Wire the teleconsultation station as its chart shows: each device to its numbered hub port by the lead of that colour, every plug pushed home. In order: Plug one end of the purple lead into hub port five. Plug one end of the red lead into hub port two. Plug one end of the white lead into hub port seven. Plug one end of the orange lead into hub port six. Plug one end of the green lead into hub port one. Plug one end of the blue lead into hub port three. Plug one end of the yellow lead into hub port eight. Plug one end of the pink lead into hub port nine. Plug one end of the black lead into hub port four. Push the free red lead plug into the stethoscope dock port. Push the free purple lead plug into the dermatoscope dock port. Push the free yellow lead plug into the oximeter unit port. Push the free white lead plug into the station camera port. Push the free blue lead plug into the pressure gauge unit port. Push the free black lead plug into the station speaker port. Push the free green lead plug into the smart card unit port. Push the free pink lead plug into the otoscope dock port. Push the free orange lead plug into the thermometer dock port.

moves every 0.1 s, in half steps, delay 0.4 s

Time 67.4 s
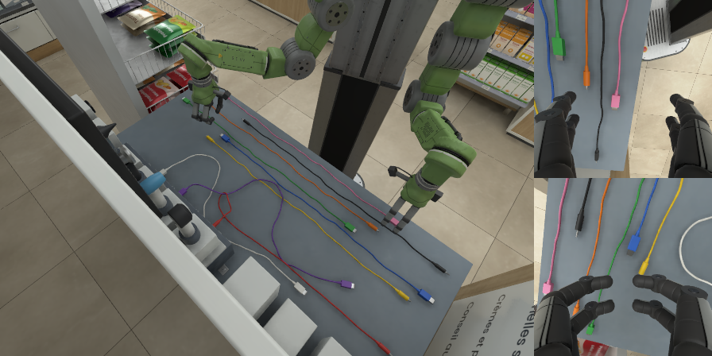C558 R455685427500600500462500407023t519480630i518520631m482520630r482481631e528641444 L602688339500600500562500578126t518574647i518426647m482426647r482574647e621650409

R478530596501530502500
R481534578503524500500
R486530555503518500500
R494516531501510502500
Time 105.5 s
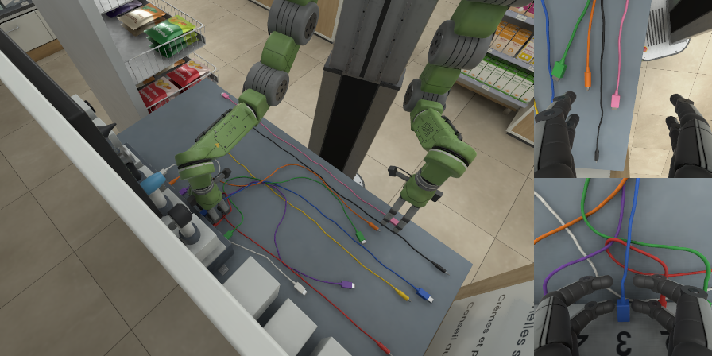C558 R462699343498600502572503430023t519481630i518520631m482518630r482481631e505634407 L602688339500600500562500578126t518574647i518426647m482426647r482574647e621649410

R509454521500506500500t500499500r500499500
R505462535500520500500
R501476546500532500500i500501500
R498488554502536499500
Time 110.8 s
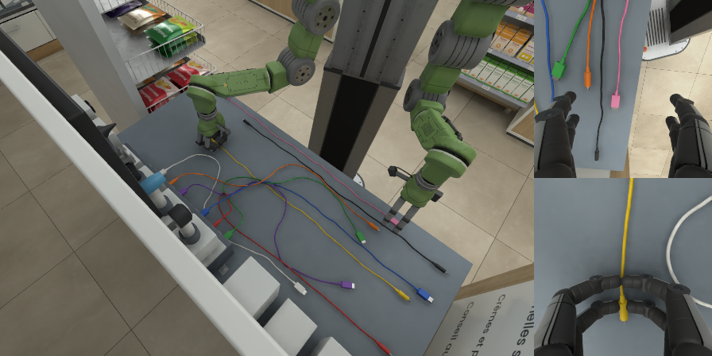C558 R458706411500600500436500423000t519492630i518506630m482510629r482489629e528647443 L602688339500600500562500578126t518574647i518426647m482426647r482574647e621649410

R501478502t500519486
R501464502
R497456500500496500500
R488458495500484500500
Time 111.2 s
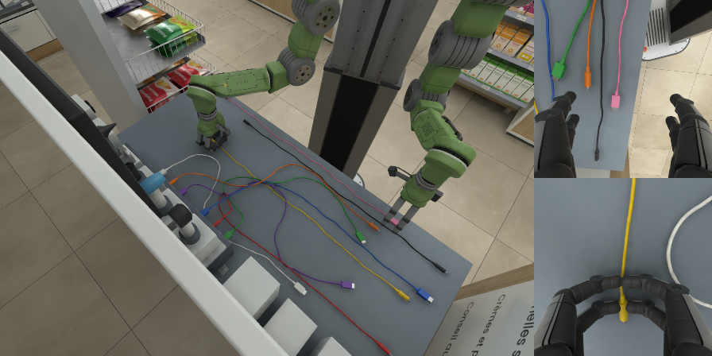C558 R458706411500600500436500423000t519492630i518505630m482510629r482489629e528647443 L602688339500600500562500578126t518574647i518426647m482426647r482574647e621649410

R477464491500470500500i500472476
R470468488500462500500
R467468488500462500500
R467468488500462500500
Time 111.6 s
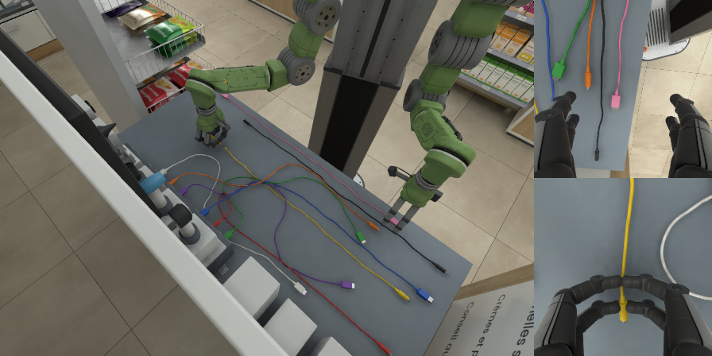C558 R458700411500600500437500423000t519493630i518505630m482510629r482489629e528646443 L602688339500600500562500578126t518574647i518426647m482426647r482574647e621649410

R467470488500462500500
R464476488500462500500m500474480
R462484485500462500500
R459492485500462500500
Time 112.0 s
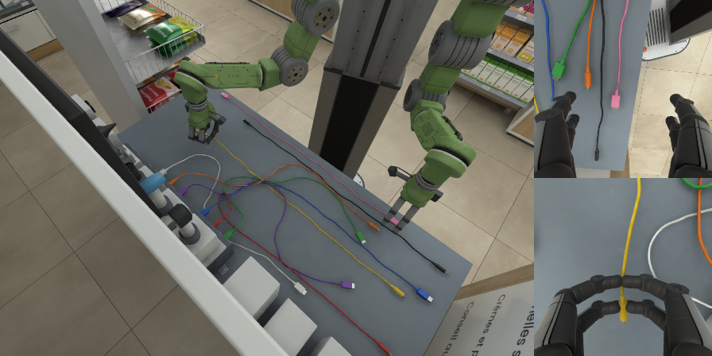C558 R452693409500600500457500409000t519493630i518505630m482510629r482489629e521645440 L602688339500600500562500578126t518574647i518426647m482426647r482574647e621649410

R459496485500462500500
R459498485500462500500
R459498485498462501500
R459498485498462501500t499519485
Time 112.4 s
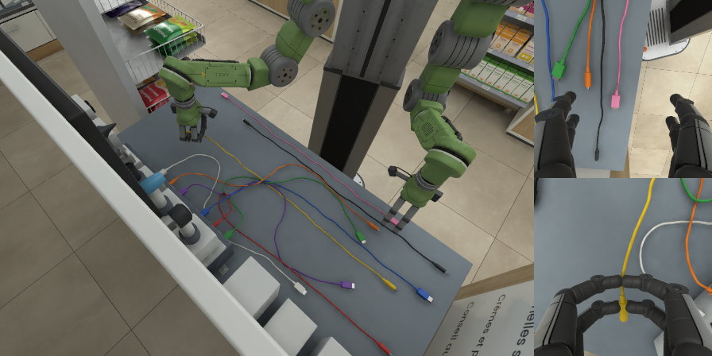C558 R444688405500600500484500401000t519493630i518505630m482510629r482489629e513642436 L602688339500600500562500578126t518574647i518426647m482426647r482574647e621649410

R459502485498462501500
R462510485500462500500
R465518485500462503500r500527480
R466524484500462503500
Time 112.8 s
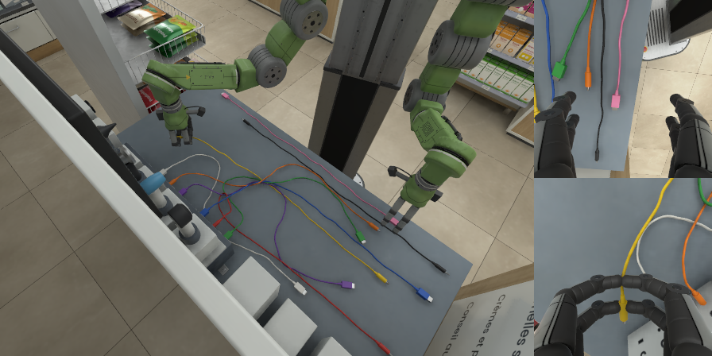C558 R435688402501600500513500401000t519493630i518505630m482510629r482489629e504639433 L602688339500600500562500578126t518574647i518426647m482426647r482574647e621649410

R468526483498462501500
R472528479498462501500
R478530477498464501500m500473480
R482526478500470503500i500472476
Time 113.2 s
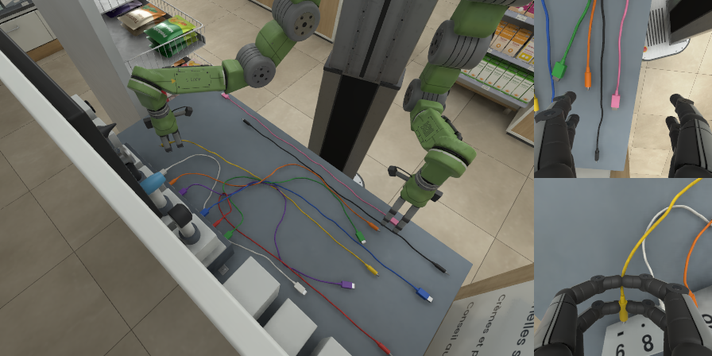C558 R426690398501600500540500408000t519493630i518505630m482510629r482489629e496636429 L602688339500600500562500578126t518574647i518426647m482426647r482574647e621649410

R487518485500478503500
hold
R502500499
R503498500498500501500
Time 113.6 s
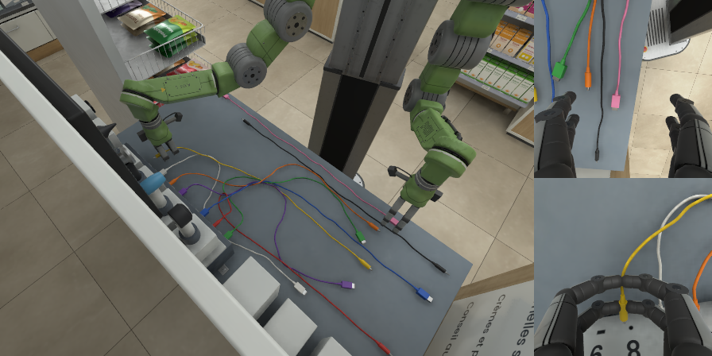C558 R420697394501600500563499423000t519493630i518505630m482510629r482490629e489634426 L602688339500600500562500578126t518574647i518426647m482426647r482574647e621649410

hold
hold
hold
hold
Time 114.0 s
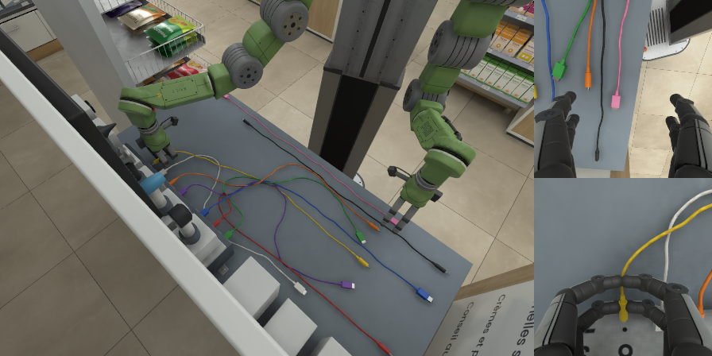C558 R418699391500600500571500429000t519493630i518505630m482510629r482489629e487633424 L602688339500600500562500578126t518574647i518426647m482426647r482574647e621649410

hold
R504496502
hold
hold
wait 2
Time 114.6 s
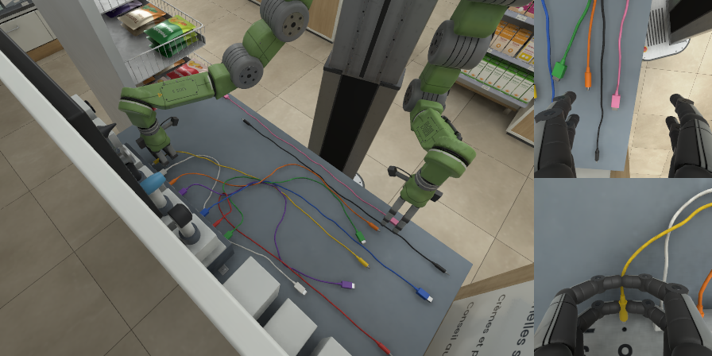C558 R418699391500600500571500429000t519493630i518505630m482510629r482489629e488633424 L602688339500600500562500578126t518574647i518426647m482426647r482574647e621649410

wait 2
R495498494500498500500
R490500488
R490498488
R494498492
R493496495
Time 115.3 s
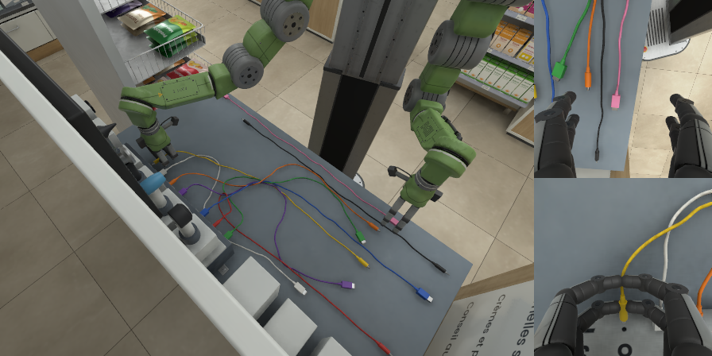C558 R418699391500600500571500429000t519493630i518505630m482510629r482489629e488633424 L602688339500600500562500578126t518574647i518426647m482426647r482574647e621649410

R496496495
R496496495
hold
hold
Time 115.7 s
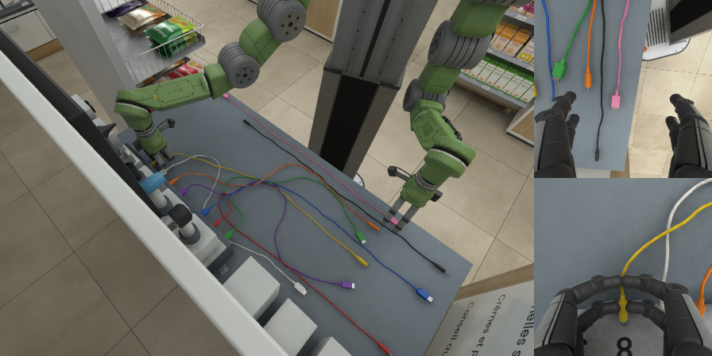C558 R416699389501600500571500430000t519493630i518505630m482510629r482489629e485631423 L602688339500600500562500578126t518574647i518426647m482426647r482574647e621649410

R495496494
R492494491
R490494490
R488494489
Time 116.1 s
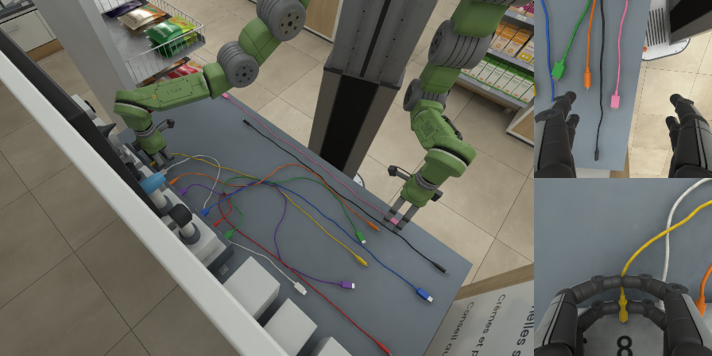C558 R415699389501600500571499430000t519493630i518505630m482510629r482489629e484630422 L602688339500600500562500578126t518574647i518426647m482426647r482574647e621649410

R487494487
R486492486
hold
hold
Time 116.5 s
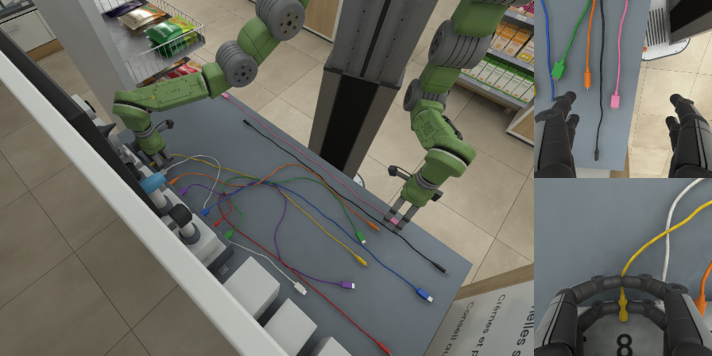C558 R415699388501600500571499430000t519493631i518505630m482510629r482489629e483630421 L603688339500600500562500578126t518574647i518426647m482426647r482574647e621649410

R499496498
R505496503
R505498503
R505498503
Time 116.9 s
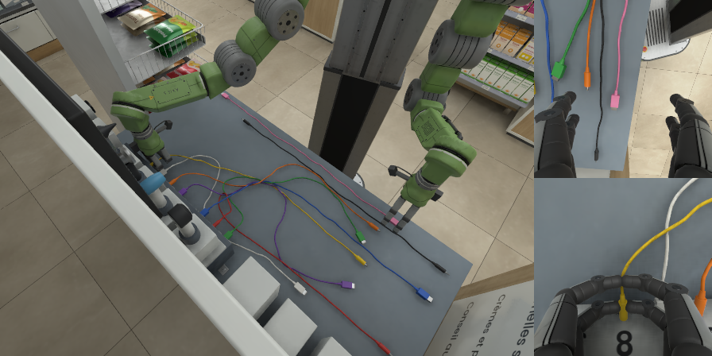C558 R414699387501600500571499430000t519493631i518505630m482510629r482489629e482629421 L603688339500600500562500578126t518574647i518426647m482426647r482574647e621649410

hold
hold
R503498500m500474480
Rt500513489i500480483m500480486r500521486
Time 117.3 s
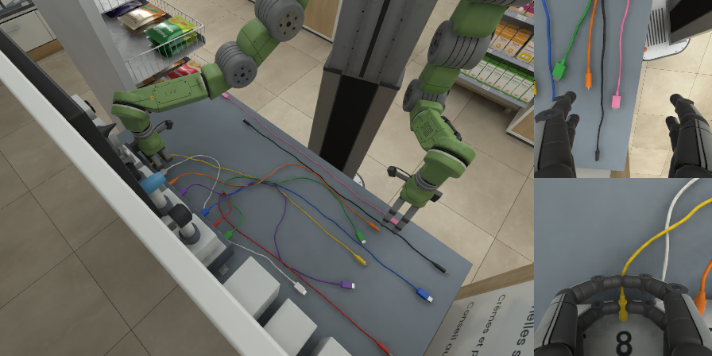C558 R414699387500600500571500430000t519493631i518505630m482510629r482489629e483630421 L602688338500600500562500578126t518574647i518426647m482426647r482574647e621649410

R501498502t500501496i500497495m500494496r500507496
R501498502t500492500i500510500m500505501r500496501
Rt500491500i500511500m500506501r500495501
Rt500491501i500512501m500506501r500494501
